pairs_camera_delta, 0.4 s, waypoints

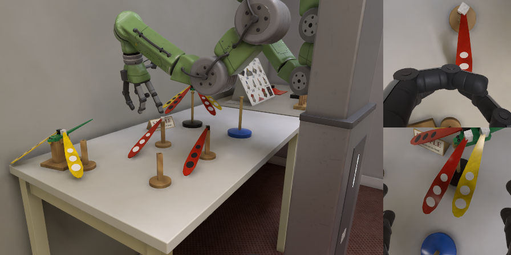R 115 -204 1192, -61 72 33, 31 -16 94, 126, tips 18 -74 147, 18 74 147, -18 74 147, -18 -74 147. L -172 -72 949, 5 87 49, 71 31 -63, 47, tips 18 84 142, 18 22 102, -18 -21 147, -18 21 147. Base. Camera 1162, 1 -96 -29

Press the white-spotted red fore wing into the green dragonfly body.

R: position x=+1 y=+0 z=+0 rotation rx=-0.1 ry=+0.0 rz=+0.0 | L: position x=+50 y=+8 z=+26 rotation rx=+0.1 ry=-2.6 rz=-10.1 thumb thumb_x=+0 thumb_y=+0 thumb_z=+0 index index_x=+0 index_y=+0 index_z=+0 middle middle_x=+0 middle_y=+0 middle_z=+0 ring ring_x=+0 ring_y=+0 ring_z=+0 | base forward=+0 left=+0 turn_left=+0.0
